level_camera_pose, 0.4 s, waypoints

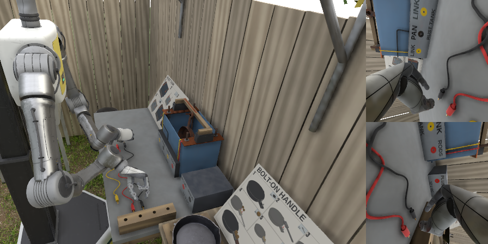R -111 865 745, 27 70 -66, 92 1 39, 15, tips 15 29 134, 16 72 135, 7 47 80, -11 43 71. L -266 865 1158, -25 71 66, -93 0 -36, 14, tips 15 -29 134, 16 -72 136, 7 -47 81, -11 -44 71. Base. Camera 918, 5 52 85, 100 -9 0
R472716436527570434592501539015t500500500i500500500m500500500r500500500 L433716540475571566407500464014t500500500i500500500m500500500r500500500 B500500500

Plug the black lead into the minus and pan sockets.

R473726436527570434592501539014t500499500m500500499 L433727541475571566407500464014
